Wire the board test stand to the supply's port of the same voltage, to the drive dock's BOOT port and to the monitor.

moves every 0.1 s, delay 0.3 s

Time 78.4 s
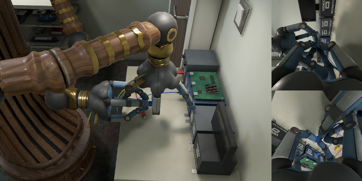C544 R512645384500600500506500600011t500485661i625500674m500516661r377500674e424570329 L502643385600505496494573432008t500512680i513500680m500485679r486500679e430653492

Lm500508500r502500498
Lm499509500
Lm499510499
L500501501t500495497i493500496m499509493r509499496
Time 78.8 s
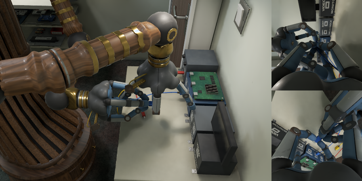C544 R512645384500600500506500600011t500485661i625500674m500516661r377500674e424570329 L502643385600504496494573432005t500513679i512501680m501488680r489501681e430653492

Lt500490495i487500493m500513489r514499493
Lt500488494i485500492m499515488r516499491
Lt500494495i491500494m500508492r509500494
Lt500503498i502501498m500496497r496501498
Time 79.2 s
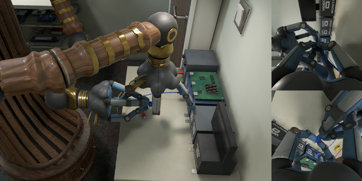C544 R512645384500600500506500600011t500485661i625500674m500516661r377500674e424570329 L502643385600504496494573432002t500515680i512500679m501493682r490501680e430653492

L499500502t500509500i510501500m500487499r488501500
Lt500509501i511500501m500485501r486500501
L499500501i509500501
Lt500502500i504500500m500495501r496500500
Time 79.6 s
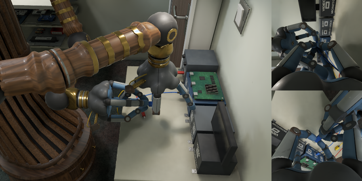C544 R512645384500600500506500600011t500485661i625500674m501516661r377500674e424570329 L502643385600504495494573432003t500514678i512500678m500492678r490500678e430653492

Li501500500r499500500
hold
L497500501
L494500501
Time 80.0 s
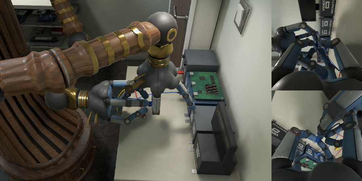C544 R512645384500600500506500600011t500485661i625500674m500516661r377500674e423570329 L502643385600504496494573432025t500523679i523500679m500477679r478500679e430653492

L493500501
L493500502
hold
hold
hold
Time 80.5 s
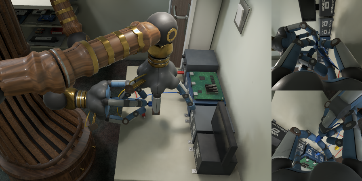C544 R512645384501600500506500600011t500485661i625500674m500516661r377500674e424570329 L501643385600504496494573432025t500523679i523500679m500477679r477500679e429653492

L504501500498499499500
L508502499497498499500t500497500i497500500m500503500r503500500
L506502499t500495500i495500500m500505500r505500500
L503501501499500500500t500495500i495500500m500505500r505500500
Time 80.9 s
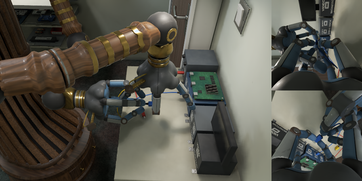C544 R512645384500600500506500600011t500485661i625500674m500516661r377500674e424570329 L500643385600504496494573432025t500523679i523500679m500477679r477500679e429653492

L501500502t500495500i495500500m500505500r505500500
Lt500495500i495500500m500505500r505500500
Lt500495500i495500500m500506500r506500500
Lt500495500i494500500m500506500r506500500
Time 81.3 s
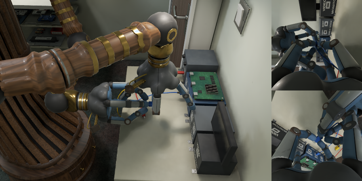C544 R512645384500600500506500600011t500485661i625500674m500516661r377500674e424570329 L502644385600503497496571430017t500518679i519500679m500481679r481500679e430652491

Lt500495500i494500500m500506500r506500500
L500500501i493500499m500507499r507500499
Lt500500499i493500500m500509501r509500501
Lt500497498i495500497m500505497r508500499
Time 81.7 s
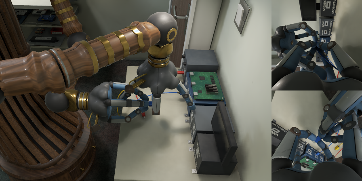C544 R512645384501600500506500600011t500485661i625500674m500516661r377500674e424570329 L503644385600503497495571430005t500512679i514500680m500487680r487500680e430652491

Lt500491496i489500493m500511492r511500492
Lt500487494i484499489m500516488r517500487
Lt500486493i480500488m500520487r519500486
hold
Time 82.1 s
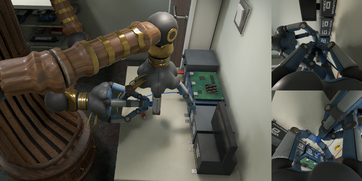C544 R513645384501600500506500600011t500485661i625500674m500515661r377500674e424570329 L502644385600503497495571430002t500512680i511501682m500490683r489500684e430652491

Li481501489
hold
Rt500508494i503500498m501487490r501500500
Rt500503498i501500499m500495497
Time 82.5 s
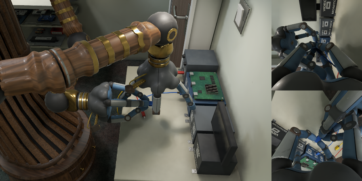C544 R512645384500600500506500600011t500485661i625500674m500516661r377500674e424570329 L502644385600503497495571430001t500509679i511499680m500488681r490499681e430652491

Rt500499500i501500500m500501500r499500500
Rt500499500i501500499m500501500
Rt500498500m500501500
Rt500498499i501500500m501502499
Rt500494500i505500497m501505500r494500496
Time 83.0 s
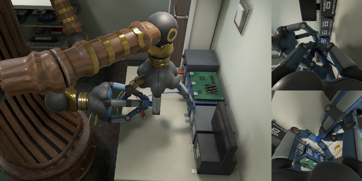C544 R512645384500600500506500600014t500483662i624500674m499517662r376500674e424570329 L502644385600503497495571430001t500509679i511499680m500488681r490499681e430652491

Ri514500491m501507500r488500492
Rt500496501m500505501
Rt500498501i511500491m500502501r491500493
Ri510500492r494500495
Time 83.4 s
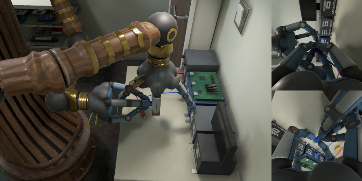C544 R512645384500600500506500600022t500479662i627500672m500521662r373500672e424570329 L503644385600503497495571430001t500509679i511499680m500488681r490499681e430652491

Ri507500495r495500496
R500500501i508500494
R503498501i510500491r494500495
R507496501i511500490r495500496
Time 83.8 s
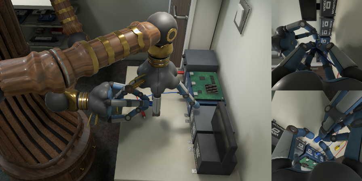C544 R512645384501600500506500600028t500476663i638500664m500524663r365500667e423570329 L503644385600504497495571430001t500509679i511499680m500488681r490499681e430652491

R508489501i512500488r495500496
R506480501i510500490r495500496e507485504
R501470502i506500493r495500496
R496464502i505500495
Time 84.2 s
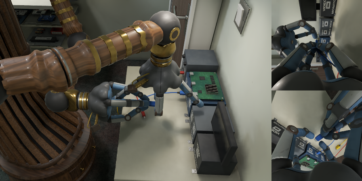C544 R515644384501600500506500600028t500476663i646500658m500524663r360500663e425570330 L503644385600504497495571430001t500509679i511499680m500488682r490499681e430652491

R492465501i500500499r498500498
R491471501i497500503r498500498e500482498
R493482502i495500505r497500497e500488499 Le503499499
R497491502i497500504
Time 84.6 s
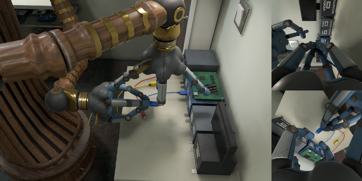C544 R515630384501600500506500600028t500476663i652500651m500524663r356500659e426563330 L503644385600504497495571430001t500509679i511499680m500488682r490499681e430652491

hold
hold
hold
hold
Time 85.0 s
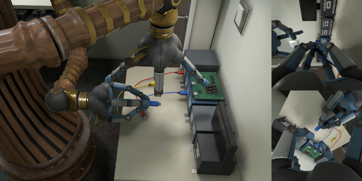C544 R513623384501600500506500600028t500476663i648500656m500524663r356500660e424558328 L503644385600503497495571430001t500509679i511499680m500488682r490499681e431652491

R499501509498496499500t500498500i502500498m500501500 L504501494499500502500
R498502519497492497500 L511503486499500505500
R498503529496488494500t500499500 L519504479499499508500
R498504536496486492500e509498508 L524507475498499510500e510487483
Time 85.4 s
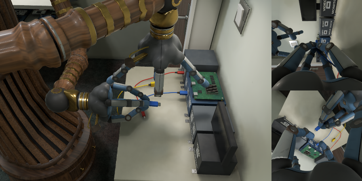C544 R513623384501600500505500600028t500476663i644500659m500524663r356500660e424558328 L503644384600504497495571430001t500509679i511499680m500488682r490499681e431652491

R498504539496484491500e509498509 L528511479498500511500e516479475
R497504539497484491500e509500509 L531515485498500511500e519477481
R497504539498484491500e507501507 L535517492498500509500
R497505537498485492500 L532520497499500507500
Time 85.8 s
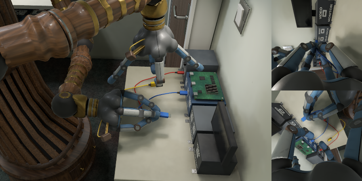C544 R513625397511599495486507599031t500474663i644500660m500525663r356500660e427557331 L512647374599516498487568428001t500509679i510499680m500488682r490499681e435647481

R498503529499488494500 L521514500
R498501519500492495500 L510506501
R498501510500496497500
hold
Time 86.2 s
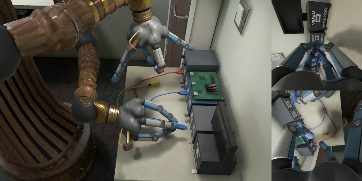C544 R513626413524597495464514592031t500474663i644500660m500525663r356500660e431558335 L526655370596527499481566427001t500509679i511499680m500488682r490499681e441640474

hold
hold
hold
hold
L502500501
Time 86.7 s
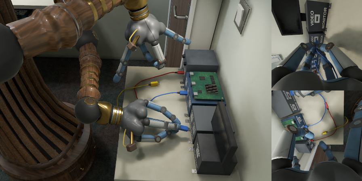C544 R513626417528596496460515590031t500474663i644500660m500525663r356500660e432558336 L528656370596527499480565427001t500509679i510499680m500488682r490499681e442639474

L505500500
L506500500
L505500500
L504500501499501500500
L503501501
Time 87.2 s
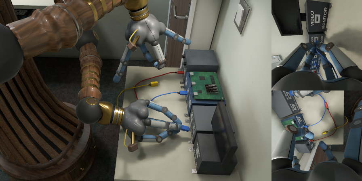C544 R513626417528596496460515590031t500474663i644500660m500525663r356500660e432558336 L529656370596527499480565427001t500509679i510499680m500488682r490499681e443639474

L502503502499500500500
L502505502498499500500
L502507501
L503507501
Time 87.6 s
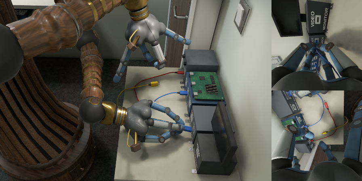C544 R513626417528596496460515590031t500474663i644500660m500525663r356500660e432558336 L531656370596527498480565427001t500509679i510499680m500488682r490499681e443638474

L505508502e502494498
L506508502499500501500
L507507502
L507507502
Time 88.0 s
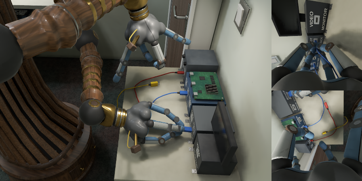C544 R512626417528596496460515590031t500474663i644500660m500525663r356500660e432558336 L531658369596527498481564425001t500509679i511499681m500488682r490499681e443638473

hold
hold
hold
hold
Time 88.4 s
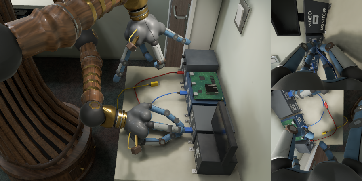C544 R512626417528596496460515590031t500474663i644500660m500525663r356500660e432558336 L531659370596526498481563425001t500509679i511499681m501488682r490500681e443637473

hold
hold
hold
hold
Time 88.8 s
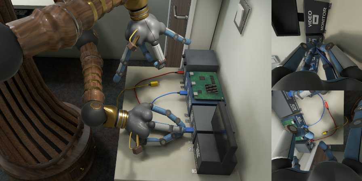C544 R513626417528596496460515590031t500474663i644500660m500525663r356500660e432558336 L532659370596526498481563425001t500509679i511500681m501488682r490499681e443637473

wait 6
L504503502
L506503503
L508503503
L511504503
hold
hold
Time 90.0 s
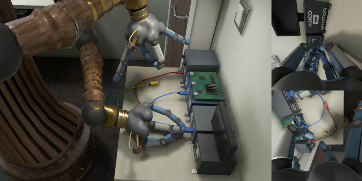C544 R512626417528596496460515590031t500474663i644500660m500525663r356500660e432558336 L532659370596526498481563425001t500509679i511500681m501488682r490499681e443637474

hold
L511504503
L513504504
L514504504
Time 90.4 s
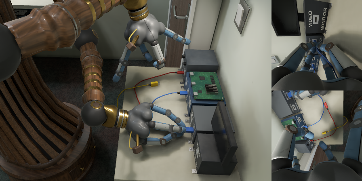C544 R512626417528596496460515590031t500474663i644500660m500525663r356500660e432558336 L532659370596526498481563425001t500509679i511500681m501488681r490499681e443637474

L515504504
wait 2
L517504504
L518504504
L519504504
L520504504
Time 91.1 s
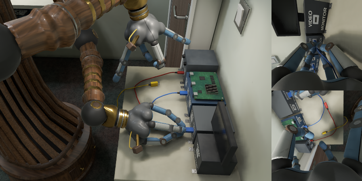C544 R512626417528596496460515590031t500474663i644500660m500525663r356500660e432558336 L532659370596526497481563425001t500509679i511500681m500488681r490500681e443637474

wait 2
L521504505
L522504505
L523504505
L524504505
hold
L524505505
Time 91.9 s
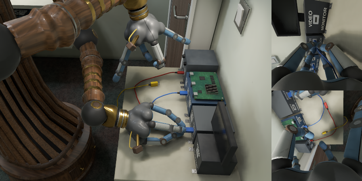C544 R512626417528596496460515590031t500474663i644500660m500525663r356500660e432558336 L532659370596526497481563425001t500509680i511500681m500488681r489500681e443637474

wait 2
L516504504
L509503503
L502501503
L497501503
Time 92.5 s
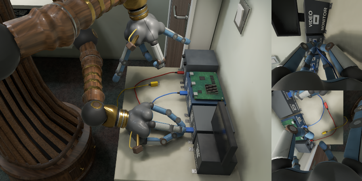C544 R512626417528596496460515590031t500474663i644500660m500525663r356500660e432558336 L532659370596526497481563425001t500509680i511500681m500489681r489500681e443637473

L497500503
hold
hold
hold
